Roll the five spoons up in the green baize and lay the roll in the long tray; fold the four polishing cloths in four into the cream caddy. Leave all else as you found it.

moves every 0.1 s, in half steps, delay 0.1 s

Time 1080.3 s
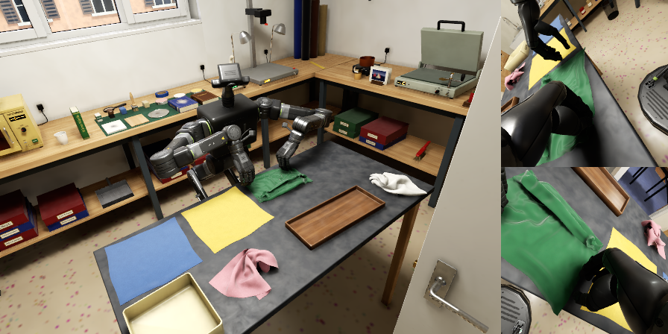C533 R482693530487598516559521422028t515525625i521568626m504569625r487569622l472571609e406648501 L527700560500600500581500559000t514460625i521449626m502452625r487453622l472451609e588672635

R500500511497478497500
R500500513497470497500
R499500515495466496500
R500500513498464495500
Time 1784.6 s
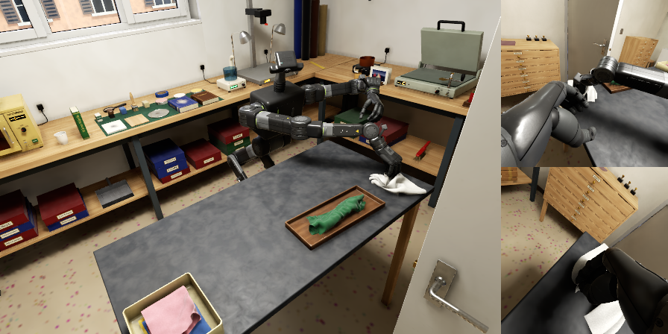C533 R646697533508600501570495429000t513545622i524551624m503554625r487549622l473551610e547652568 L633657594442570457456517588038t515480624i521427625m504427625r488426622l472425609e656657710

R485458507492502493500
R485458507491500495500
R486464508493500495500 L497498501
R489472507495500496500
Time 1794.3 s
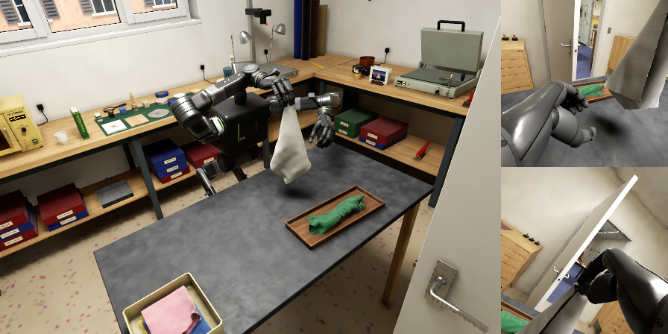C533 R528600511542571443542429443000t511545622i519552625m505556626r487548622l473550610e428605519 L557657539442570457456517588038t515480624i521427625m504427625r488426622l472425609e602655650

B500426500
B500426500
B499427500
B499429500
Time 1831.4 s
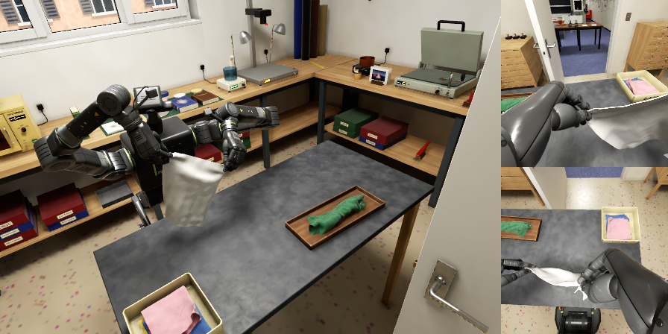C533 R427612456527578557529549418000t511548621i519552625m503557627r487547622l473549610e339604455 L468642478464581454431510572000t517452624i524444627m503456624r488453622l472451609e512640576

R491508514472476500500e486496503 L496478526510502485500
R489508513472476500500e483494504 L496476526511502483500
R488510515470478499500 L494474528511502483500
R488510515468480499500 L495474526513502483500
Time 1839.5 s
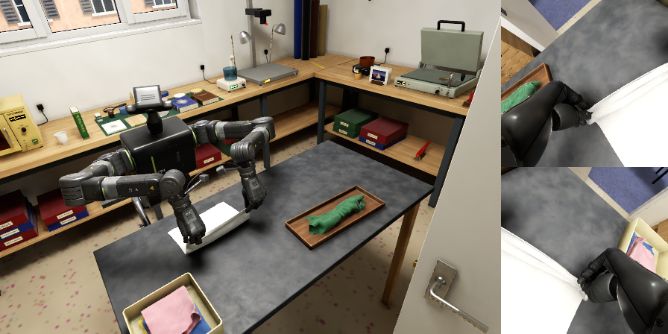C533 R442683435484594530556534425000t511548621i519552625m503557627r487547622l473549610e356630441 L485683467475594525444465575000t517450624i524443627m504457623r488453622l472451609e505642549

R518528470506500507500 L523530474507498505500
R518528470507500505500 L523528474505498504500
R517526472507500505500 L523526474505500504500
R514524473507502505500 L521524478505500504500
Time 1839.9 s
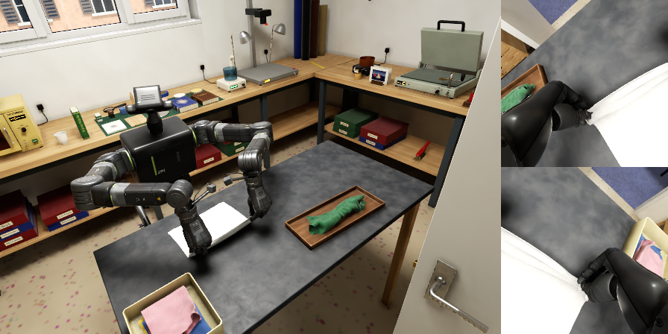C533 R447689428480592535555540427000t511548621i519552625m503557627r487547622l473549610e364636441 L490689461472591529445459573000t517450624i524443627m504457623r488453622l472451609e502645542

R513520477506502507500 L518520481505500504500
R511516481506502507500 L515518482505498504500
R511514483 L516516485505498504500
R509514482505500504500 L514514486506500502500
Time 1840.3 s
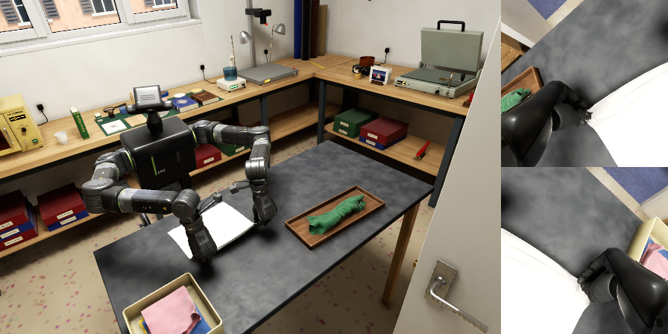C533 R450693425478589539553545428000t511548621i519552625m503557627r487547622l473549610e370638442 L493693457469589532447455572000t517450624i524443627m504457623r488453622l472451609e499647538

R509514482505500504500 L514514486506500502500
R508512484505500504500 L514512486504500501500
R505512487505502504500 L512512490503500503500
R504508491 L509508493
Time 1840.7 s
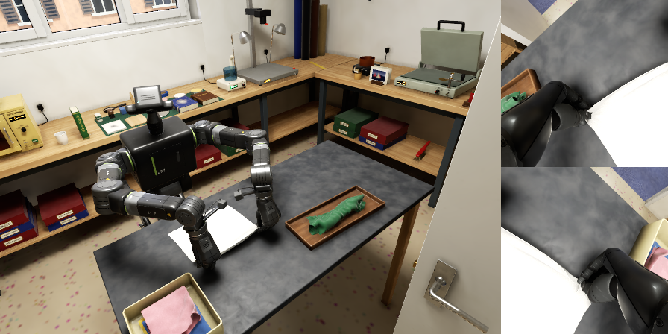C533 R452696421475588542553548430000t511548620i519552625m503557627r487547622l473549610e375641444 L495695454467587536448451570000t517450624i524443627m504457623r488453622l472451609e496648533

R500504494 L506506496502498501500
hold
R496500499
hold
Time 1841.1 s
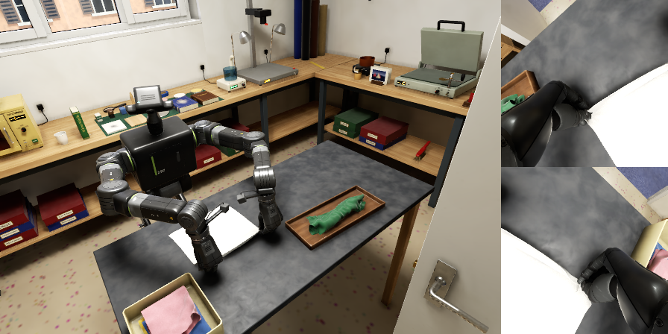C533 R453697420475587543552550430000t511548620i519552625m503557627r487547622l473549610e378643445 L496696452466586537448450569000t517450624i524443627m504458623r488453622l472451609e494649531

hold
Rt507520490i500485493m502488494r500502500l499502500 Lt502472485i495523490m501501498r500497500l500498500
Rt506502498i501498497m501498496r499511501l498510501 Lt500493495i497509495m500491501r499488501l498492501
Rt504482503i501514501m501510498r500516501l498517501 Lt498518500i497492498m499477503r499479500l499482501
Rt505474504i502517500m501513498r500518500l500519500 Lt497527501i497486499m500477503r500479500l500480500
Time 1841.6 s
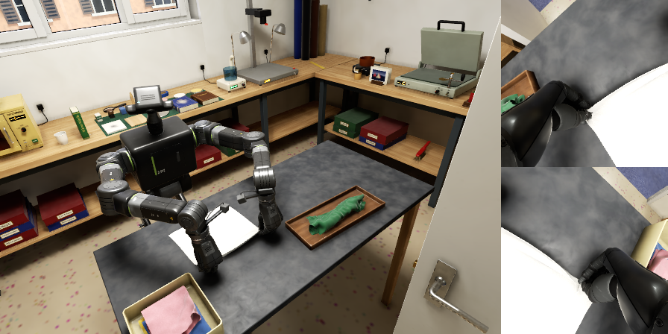C533 R453697420475587543552549430000t510547620i520555624m503561627r487556622l471558611e378643445 L496697452466586537448450569000t517451623i524440627m504452622r487443622l471443610e494649531

Rt506471505i502519501m501512498r501511499l501512499 Lt498531501i497487498m500479503
Rt502484502i501510500m500506500r501510499l501506499 Lt499519500m501487500l502492499
Rt500495500i501503500r500506500l501505499 Lt500506500i499498499m500494500
Rt499501500i500499500r500504500 Lt500499500l501498500
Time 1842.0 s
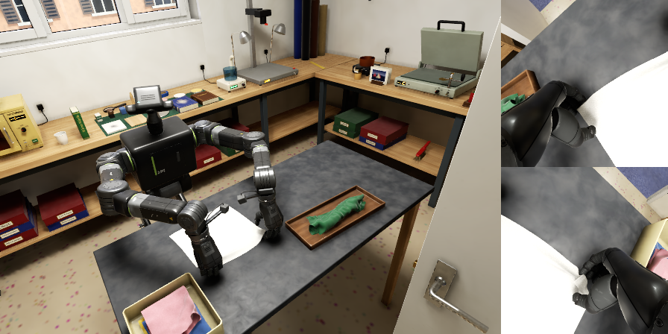C533 R453697420475587543551550430036t516521624i521572625m504572625r488570622l472570610e378643445 L496697453466586537448450569036t515479624i521428625m504429625r487429622l473428609e494649531

Li500501501l500499500
Lm500501500
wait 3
R498494499 L499494502498500499500
R499490497498500499500 L501490498496500499500
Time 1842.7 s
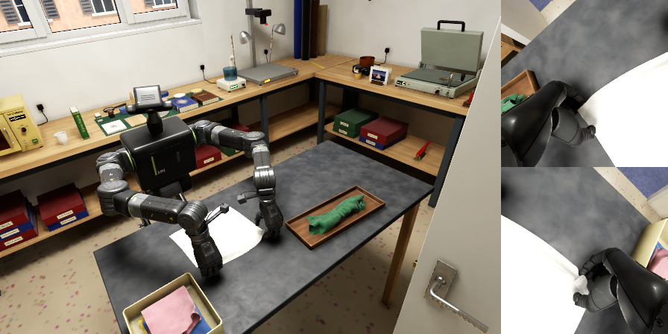C533 R453697420475587543551550430034t515522624i521571625m504571625r488571622l473573609e378643445 L496697452466586537448450569033t515477624i521429626m504429625r487429622l473427609e494649531

R500484494494500498500 L503484497495500496500
R501480492493500495500e497486503 L503480497493500495500
R499474491492500493500 L503474497492500493500e502482505
R494466493488500491500 L500468500488500491500
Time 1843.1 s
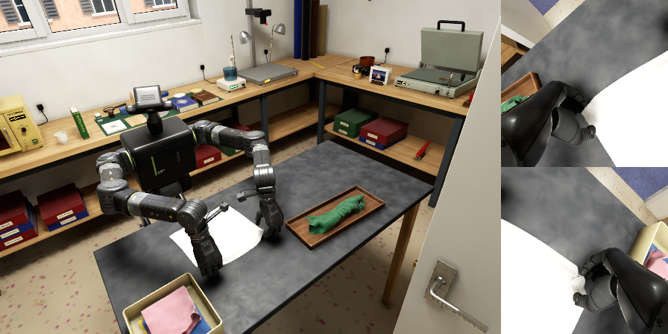C533 R453695418476588541552547429034t515522624i521571625m504571625r488571622l473573609e378641445 L497695452468588534447453571033t515477624i521429626m504429625r487429622l473427609e494648531

R492460499483500487500 L496460505485500488500
R485458507480500484500 L489458511480500486500
R478458518479500481500 L482456519476500485500
R469462527477500481500 L470462527476500485500
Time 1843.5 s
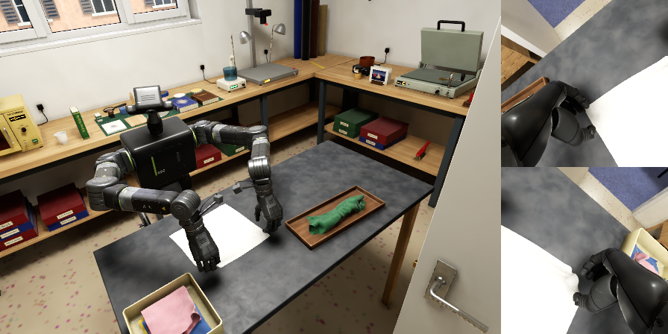C533 R452688417483593531555535425034t515522624i521571625m504571625r488571622l473573609e370636443 L497688452475593525444465575033t515477624i521429626m504429625r487429622l473427609e498644537

R463468535475500480500e419466489 L461468536475500482500
R457480541477500481500e421470494 L452480542477500483500
R455488547478500483500 L448490547478500485500
R455502547482500485500 L448502547481500489500
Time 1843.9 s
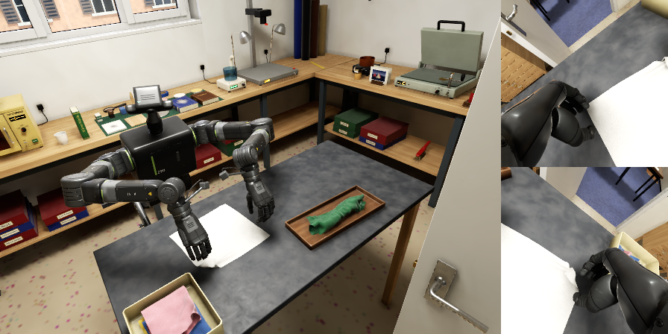C533 R445682424497599514559513420034t515522624i521571625m504571625r488571622l473573609e350628441 L490682458487599507441487579033t515477624i521429626m504429625r487429622l473427609e506641552

R458510544485500488500 L453510544483500489500
R461516541489500489500 L457516539486500492500e512504530
R467518537492500493500 L464518533491500495500
R475516527496500494500 L473516526493500495500
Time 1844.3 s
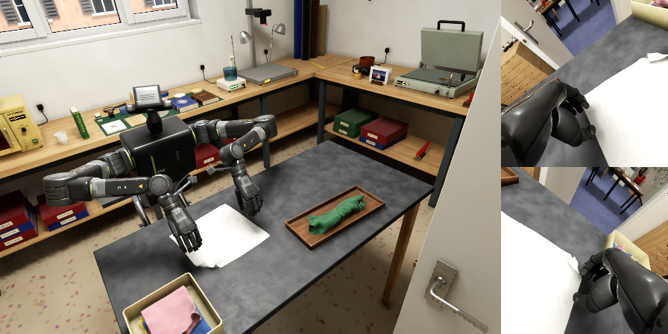C533 R437685432506600504559499420034t515522624i521571625m504571625r488571622l473573609e340629440 L481685466494600495440501580033t515477624i521429626m504429625r487429622l473427609e508642558

R483510517497500497500 L482512519
R491506512 L489506513498500499500
R495502507
Re501492503
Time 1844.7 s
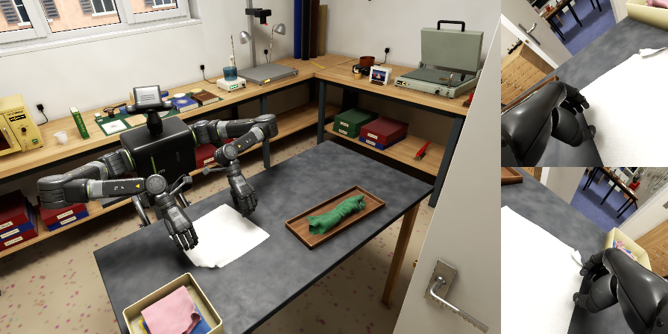C533 R435687435508600502559497420034t515522624i521571625m504571625r488571622l473573609e338630440 L478687469496600492440504580033t515477624i521429626m504429625r487429622l473427609e509643559

hold
hold
R499498502
hold
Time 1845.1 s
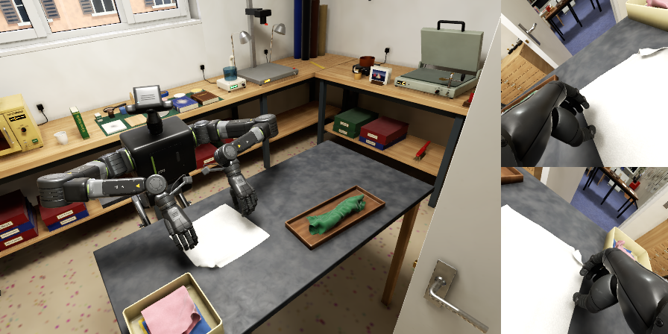C533 R435687435508600502559497420034t515522624i521571625m504571625r488571622l473573609e338629440 L478687469496600493440503580033t515477624i521429626m504429625r487429622l473427609e509643559

hold
hold
R501498503
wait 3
R501498496496500499500 L499500502
R507500492495500496500 L499502502
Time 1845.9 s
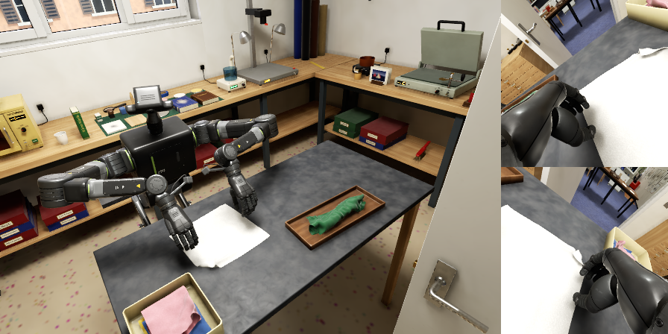C533 R435687435508600502559497420034t515522624i521571625m504571625r488571622l473573609e338629440 L478687469496600493440503580033t515477624i521429626m504429625r487429622l473427609e509643559

R514502486493500495500 L499508504500498500500
R521502478490500492500 L499512504
R526502471486500491500 L498516506500496500500
R527504468483500489500 L496516505
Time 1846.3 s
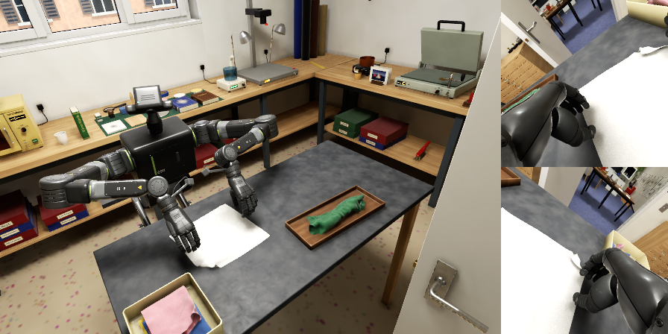C533 R438688432511599497559491420034t515522624i521571625m504571625r488571622l473573609e339630440 L478689469496600493439503579033t515477624i521429626m504429625r487429622l473427609e509644559

R528508472481500489500 L496518505500496500500
R524510477479500488500 L494518504
R520514486479500488500 L495518502
R515516493477502487500 L496518500
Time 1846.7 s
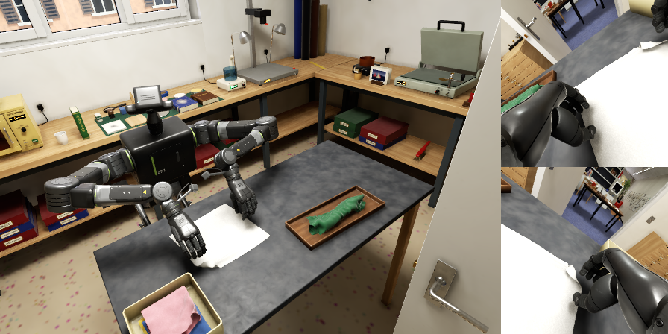C533 R444690425519597484558475422034t515522624i521571625m504571625r488571622l473573609e343634438 L477693470496600493438503578033t515477624i521429626m504429625r487429622l473427609e509646559

R513520499475502486500e523522496 L496520500
R512520502475502488500 L495520502500498500500
R510518502476502489500 L495516502e500504496
R510514502480502490500 L496512500e498500495
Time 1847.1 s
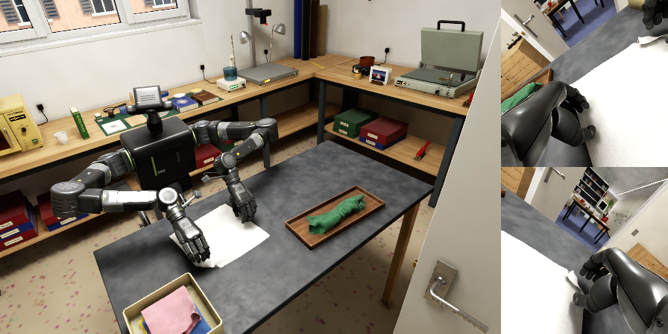C533 R447693424526592470555461426034t515522624i521571625m504571625r488571622l473573609e346637438 L476697470496600493437503578033t515477624i521429626m504429625r487429622l473427609e509648558

R506510502486502492500 L496510500
R503506503491502495500
R501502503 L497502501
R499500502498500499500
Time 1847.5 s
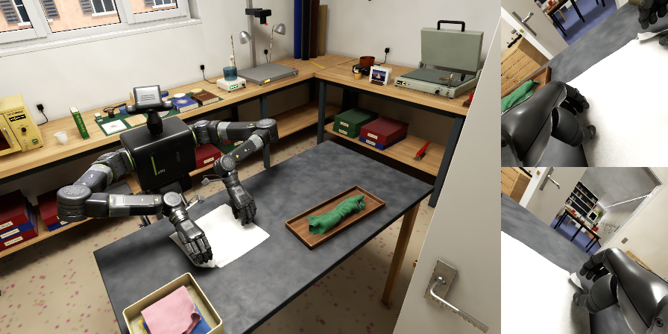C533 R448696423530587460552450430034t515522625i521571625m504571625r488571622l473573609e349641437 L476699470496600493437503577033t515477624i521429626m504429625r487429622l473427609e509648557

hold
L499498502
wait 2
L499500502
L499502502
L497502501
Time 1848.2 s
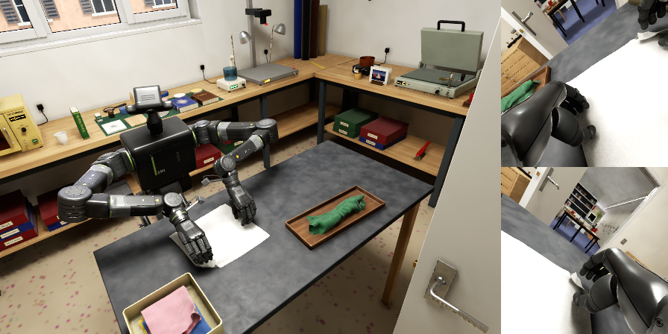C533 R449696423530586459552449431034t515522625i521571625m504571625r488571622l473573609e349641437 L476700470496600493437503577033t515477624i521429626m504429625r487429622l473427609e509649557

L497502501
hold
hold
R500498500 Lt500500501
hold
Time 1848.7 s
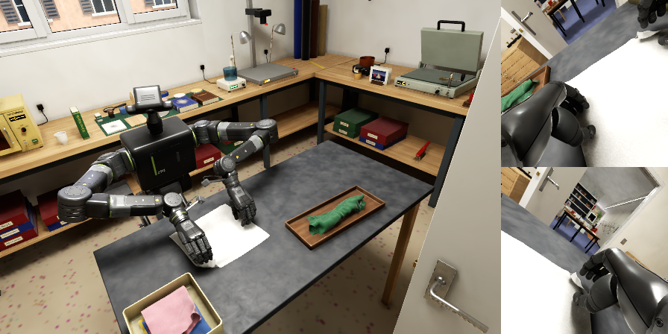C533 R448696423530586459552449431034t515522625i521571625m504571625r488571622l473573609e349641437 L476700470496600493437503577033t515477624i521429626m504429625r487429622l473427609e509649557

L500502500
Lt500501500
L499502502
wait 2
R500498500 Lt501501500
R503498497
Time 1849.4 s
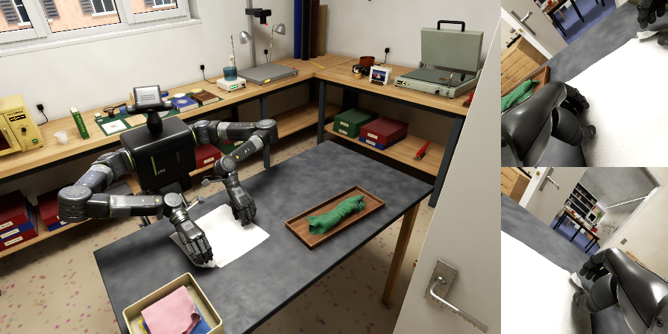C533 R449696423530586459552449431034t515522625i521571625m504571625r488571622l473573609e349641437 L476700470496600493437503578033t515477624i521429626m504429625r487429622l473427609e509649557

R507498492
R509498486
R513500482
R515500476
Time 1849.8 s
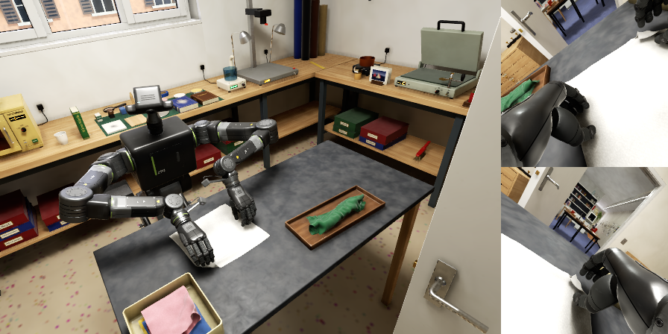C533 R450696421530586459552450431034t515522625i521571625m504571625r488571622l473573609e350642437 L476700470496600493437503578033t515477624i521429626m504429625r487429622l473427609e509649557

R518498475
R516496474e510496502
R516496474
R518498475 Lt501501501
